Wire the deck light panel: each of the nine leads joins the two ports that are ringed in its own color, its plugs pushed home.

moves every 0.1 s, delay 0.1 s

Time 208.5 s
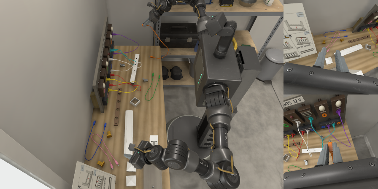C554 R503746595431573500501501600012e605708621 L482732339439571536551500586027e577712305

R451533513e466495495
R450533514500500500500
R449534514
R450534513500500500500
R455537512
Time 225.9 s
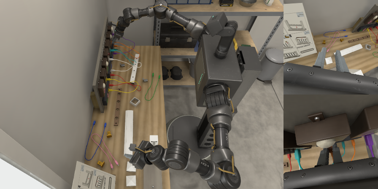C554 R442781589453588500501500600012e535706585 L483732339439570536551500586027e577712305

R487500502
R492500501 L495502501
R496500501 L496502500
R499500500
R500500501 L498501501
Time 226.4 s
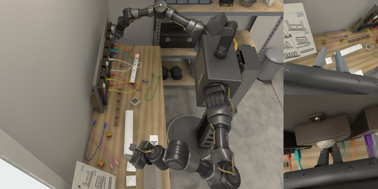C554 R442781589452588501501500600012e535706586 L483732339439571536551500586027e578712305

hold
hold
hold
R499500500500500500514 L499500501
R500500501
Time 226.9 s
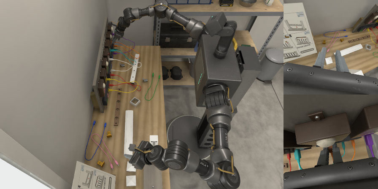C554 R442781589451587501501500600012e537706587 L482732339439571536551500586027e578712305

hold
R500500500
L501499499
hold
hold
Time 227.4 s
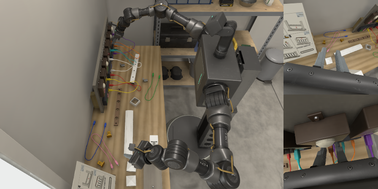C554 R442781590451587501502500600026e537706587 L482732339439571536551500586027e577712305

hold
R507490499500501500500
R516480497500502500500
R529476491500508500500 L501500500
R540483484500515500500
R546490477500519500500e522484517
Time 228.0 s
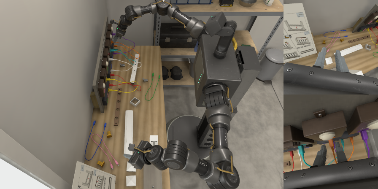C554 R447775588451587503506500600026e542701592 L482732339439571536551500586027e577712305

R547496474499521499500
R548500472499521499500
R548502471500521499500
R549503471500521499500
R548503471500522499500e489481482
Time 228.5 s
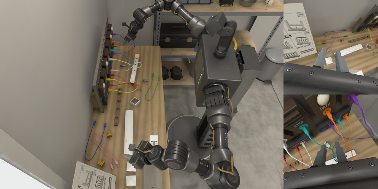C554 R467773577454587517535501594026e549696597 L482732339439571536551500586027e578712305

R548503470499522499500e485469471
R549503470500522499500e482463463
R550503470500522498500e481464457
R550503470500522498500e480465450
R550503471500522498500e481468446
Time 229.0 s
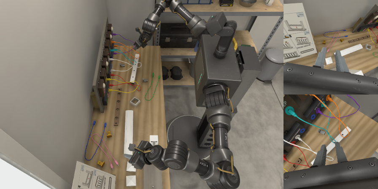C554 R493774561464587533568501573026e542683584 L482732339439571536551500586027e577712305

R549504471500522499500e481476447
R548506472500522499500e482482445
R545509473499522499500e484486445
R539517476499522499500e482497450
R532525479499522499500
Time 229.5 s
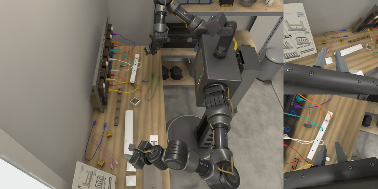C554 R516776547478588543589501545026e533671558 L482732339439571536551500586027e577712305

R522536485500522498500
R514544489500522498500
R507551493499521499500
R504553494499521500500
R503548495499518500500
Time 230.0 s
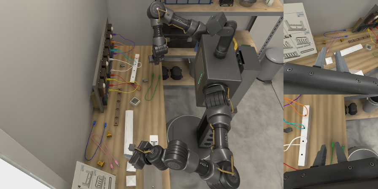C554 R526794540496588547600500510026e522686544 L482733339439571536551500586027e578712305

R503539496500515500500
R501522498500508500500
R501509499
hold
hold
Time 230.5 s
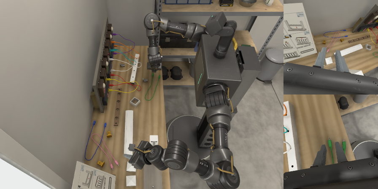C554 R526810538506588547599500489026e517701543 L482732339439571536551500586027e578712305

hold
R497514504
R495528507500501501500
R495537509
R495536508
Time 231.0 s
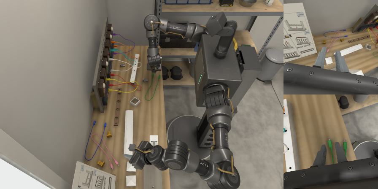C554 R526814539505588547599500489026e516706544 L482732339439571536551500586027e578712305

R497531507
R499524505e500526508
R500514503
hold
hold
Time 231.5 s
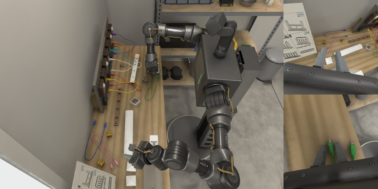C554 R525828542505588547599500488026e516719546 L482733339439571536551500586027e578712305

hold
hold
hold
R500500500500500500474
hold
hold
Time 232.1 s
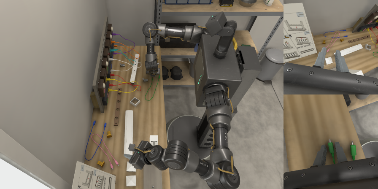C554 R524828542505588547599501488026e516719546 L482732339439571536551500586027e578712305

hold
hold
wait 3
R499488493500495499500
R497475484501489499500
R493461476502483500500
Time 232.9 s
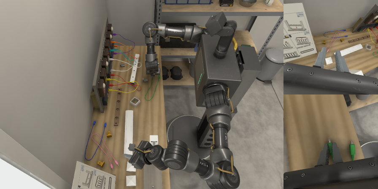C554 R524826540504588547600500492012e516719546 L482732339439571536551500586027e578712305

R491456474503481500500
R488452472503480500500e503458465
R487453472503480501500e507451461
R486453472503479501500e512447459
R486453472503479501500e515450466
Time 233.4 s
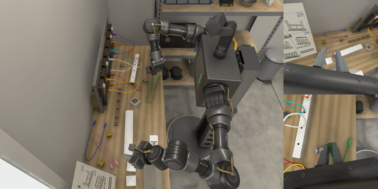C554 R519804528487586549597500525012e516700531 L482733339439571536551500586027e577712305

R484455472503479501500e516456475
R480456472503479501500
R475460474502479501500
R470463474502479502500
R465466475502479502500
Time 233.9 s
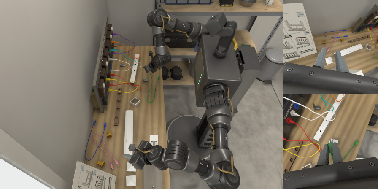C554 R509783514469584545582500557012e524679519 L482732339439571536551500586027e577712305

R460468476502479503500
R456472479502480503500
R454478483501479503500e505490511
R453484490501479503500e500497519
R453490497501479503500e496504528
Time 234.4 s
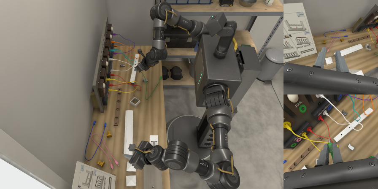C554 R489769504452581534557500582012e528670520 L482732339439571536551500586027e577712305

R452499506501479503500e493511536
R452506513501479503500e491519545
R452512518501479503500e489530557
R454517521500479503500e490538561
R457524521500479503500e493540557
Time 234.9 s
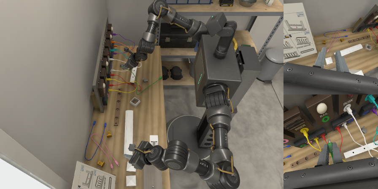C554 R468769507440578518529500596012e525676538 L482733339439571536551500586027e577712305

R462527518500481503500e496543551
R468525512500486503500e497538536
R475519506499492502500
R485510502
R495504500500499500500
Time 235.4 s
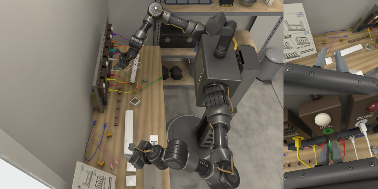C554 R449780514434575501502500600012e523694558 L482732339439571536551500586027e578712305

R500501500
hold
hold
hold
hold
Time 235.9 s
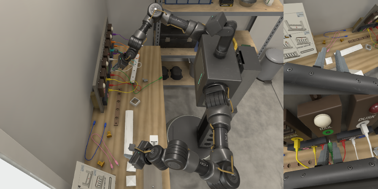C554 R449781514434575501502500600012e522695558 L482732339439571536551500586027e578712305

R501501499
hold
hold
hold
R493500501
R486499501500499500500
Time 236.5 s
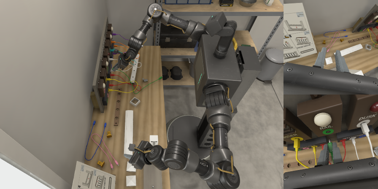C554 R449781514434575501502500600012e522695558 L482732339439571536551500586027e577712305

R484499501
R485499500
R489500500
R491500500
R494499500
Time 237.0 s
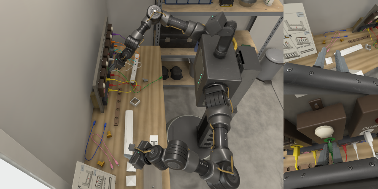C554 R442781514435576501501500600012e521697556 L482732339439571536551500586027e577712305

hold
hold
R491499501
R487499501
R484498501
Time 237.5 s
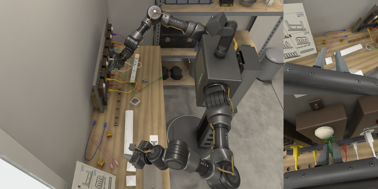C554 R442782514436577500501500600012e521698556 L482732339439571536551500586027e577712305

R482498501500501503500
R482499501500501506500
R481499501499501510500
R481499501499501510500
R482500501499500508500
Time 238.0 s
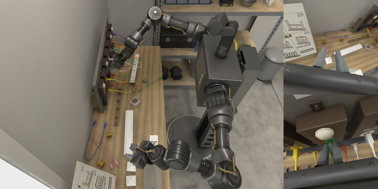C554 R441782514434575501501500600012e521699555 L483732339439570536551501586027e577712305

R482499501500500503500
R482498501500500499500
R482498501499501497500
R482498501499501499500
R481499500499501504500
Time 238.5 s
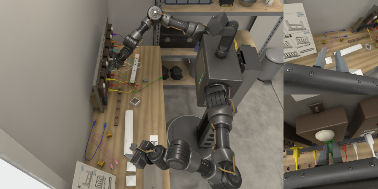C554 R441781514439579500501500600012e520698554 L483732339439570536551501586027e577712305

R481499500500501507500
R487500500
R492500500
R495500500
R497500500
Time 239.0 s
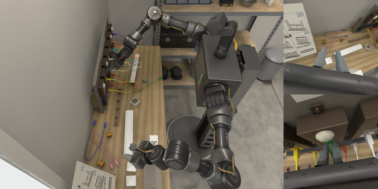C554 R441781514437578501501500600012e520698554 L482732339439571536551500586027e578712305

R498500500499500504500
hold
hold
hold
R493500500
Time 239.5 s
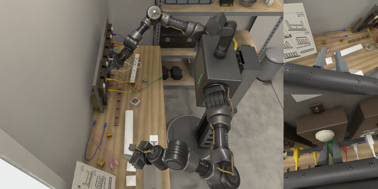C554 R441781514436577501501500600012e521698556 L482732339439571536551500586027e578712305

R488500500
R483500500500500504500e497503493
R479500501500500506500
R478501501500501509500
R478501501500501511500
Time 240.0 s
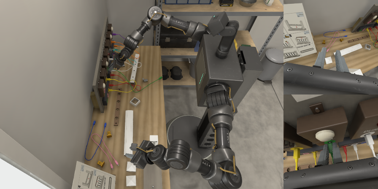C554 R441781514436576500501500600012e520698554 L484731339439570536551501586027e577712305

R478501501499501507500
R479501500499500502500 L493503500
R479500500499500497500
R480500500500501495500
R481500501500501496500
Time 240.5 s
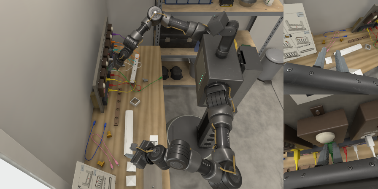C554 R440781514437578500501500600012e520699554 L484732339439570536551501586027e577712305

R482500501500500499500
R481500501499500503500
R481500501499500506500
R481501500500500508500
R482501500500500509500
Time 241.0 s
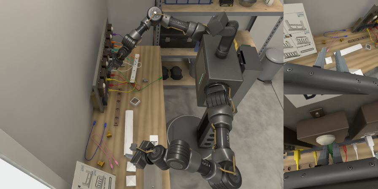C554 R440781514440580501501500600012e520698552 L484732339439570536551501586027e577712305

R488501500
R494501500
R498501500
R501501500
R501501500
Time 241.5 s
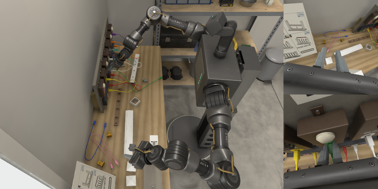C554 R440781514435576501501500600012e520698555 L482732339439571536551500586027e578712305

hold
R501501500 L500500501
hold
hold
R502501500500500500514
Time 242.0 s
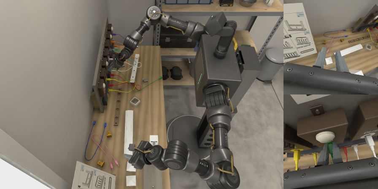C554 R440781514434575501501500600012e521698555 L482733339439571536551500586027e577711305

hold
hold
hold
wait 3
R500499500
hold
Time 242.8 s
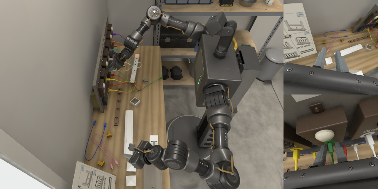C554 R440781514434575501501500600026e521698556 L482732339439571536551500586027e577711305

R499499500
hold
hold
hold
R509491501
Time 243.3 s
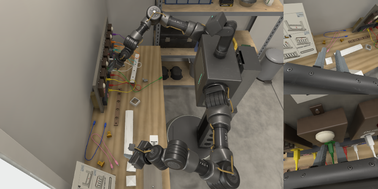C554 R440781514434575501501500600026e521698555 L482732339439571536551500586027e577711305

R519482502500503500500
R533477505500512500500e507475499
R543481508500521499500e504474486
R550488510500528499500e500479475 L501500499
R553495511500531500500e498482467
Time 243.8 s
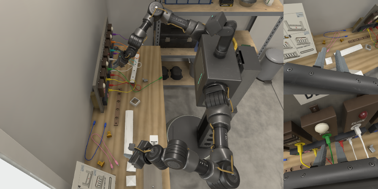C554 R451774516435576509515500599026e523690555 L482732339439571536551500586027e577711305

R554500512500532500500e499478455
R555501513500533499500e503471446
R557501513501533499500e507468440
R558501512501533499500e510472442
R558501512501533499500e512478449
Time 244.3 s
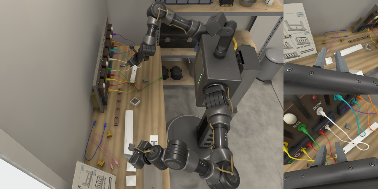C554 R477773521448576539562501579026e524678535 L482732339439571536551500586027e577712305

R559502512500534499500e511485460
R559503511500533499500e506494474
R559503511500533499500e502498486
R560503510500533499500e503497489
R559503509500533499500e505494491
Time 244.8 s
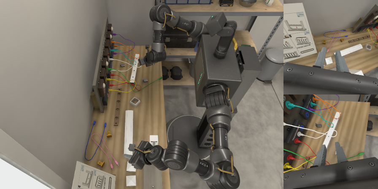C554 R505774526476576560593501536026e527672518 L482732339439571536551500586027e577712305

R556506507500533499500e501499499
R551510506500533499500e494508509
R543519505500533499500
R534527504500533499500e481531524
R524537502499533499500e478542528
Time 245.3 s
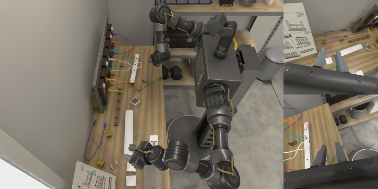C554 R529777529507576564599501488026e526673519 L482732339439571536551500586027e577712305

R516544500499533499500
R509550499500532500500
R506551498500531500500
R504546498500527500500
R503537498499522500500e494543529
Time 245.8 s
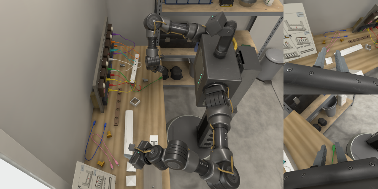C554 R538799529543576549575500434026e517696532 L482733339439571536551500586027e578712305

R502522499499513501500e498528521
Re500513511
hold
hold
R500500500
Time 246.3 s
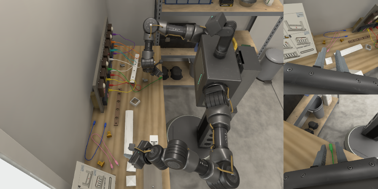C554 R539809529551577538560500420026e516708540 L482732339439571536551500586027e577712305

R498506501
R495517501500499500500
R493528501
R493535501500498500500
R496534503500498500500
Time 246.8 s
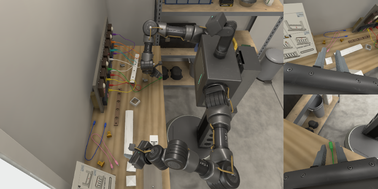C554 R538815529551577539561500421026e515713538 L482732339439571536551500586027e577712305

R501529505
R506520506
R509513508
R508507506
hold
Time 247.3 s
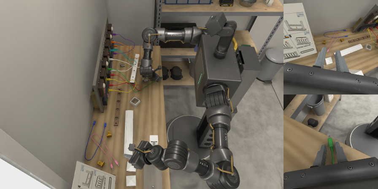C554 R538827531551576540562500422026e515724538 L482732339439571536551500586027e577712305

R501500501
hold
hold
R500500500500500500474
hold
hold
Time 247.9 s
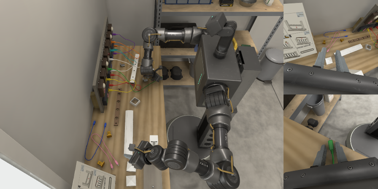C554 R539828532550577540562500422026e515724539 L482732339439571536551500586027e577712305

hold
hold
hold
R500485499500499500500
R500469498500497500500
R499455494500490500500
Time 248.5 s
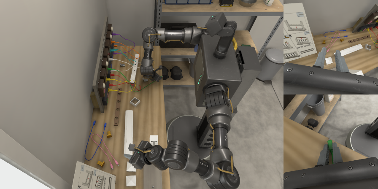C554 R539827532550577540562500422012e515723539 L482733339439571536551500586027e577712305

R499452491500482500500
R497457490500475500500
R496464490501471499500
R495471491501470499500e505471459
R494473490501469500500e509465453
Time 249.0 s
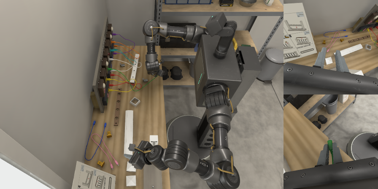C554 R538806528535577553584500445012e515705530 L482733339439571536551500586027e577712305

R493474490500469500500e512464455
R493475489500469500500e513469461
R491476488500469500500e513474469
R488478487500469500500e514477472
R484479485501470500500
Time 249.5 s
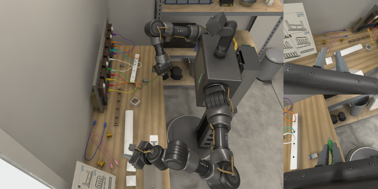C554 R535794523503577564600500494012e520690511 L482733339439571536551500586027e578712305

R482481484501470500500
R479483482500469500500
R477486481500469500500
R473489479500469500500
R468491477500469501500
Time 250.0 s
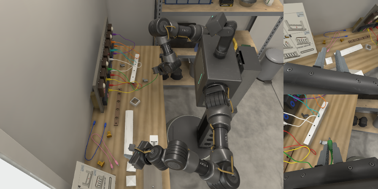C554 R525784515471576558589500545012e526681501 L482733339439571536551500586027e577712305

R461492473500470501500
R456493469500470501500e500493509
R451494466500472500500e498494516
R449494465499472500500e496498521
R448494464499473501500e493500526
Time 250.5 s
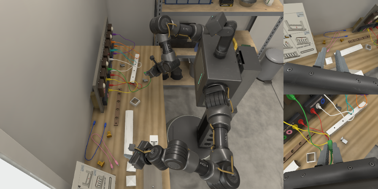C554 R506781501447576537556499583012e527678503 L482732339439571536551500586027e577712305

R448494463499473501500e489507532
R448495463499474500500
R449495464499473500500
R449496463499473501500
R450498464499473501500
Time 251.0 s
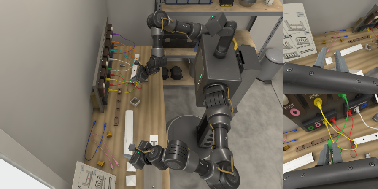C554 R481778483436576510515499599012e523680517 L482733339439571536551500586027e577712305

R452507466499479501500e490522515
R457516470499486501500e490526500
R466530476499496500500e489537487
R476539483499504500500e488548485
R486546490499509500500e489555484
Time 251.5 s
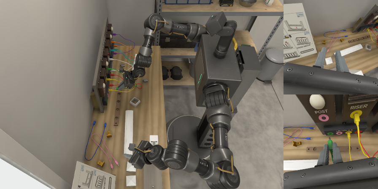C554 R459783469435575491486499599012e518691521 L482732339439571536551500586027e578712305

R491547495499510501500e492555486
R494548497499509500500e495555489
R493545498499506500500e498550493
R490536498500504500500e499541494
R487525499e501529495
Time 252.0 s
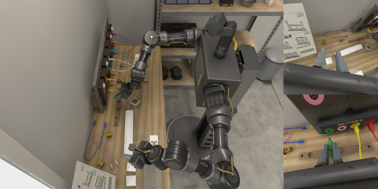C554 R454805465434575499499500600012e515717515 L482732339439571536551500586027e577712305

R490512499500502501500
hold
hold
hold
hold
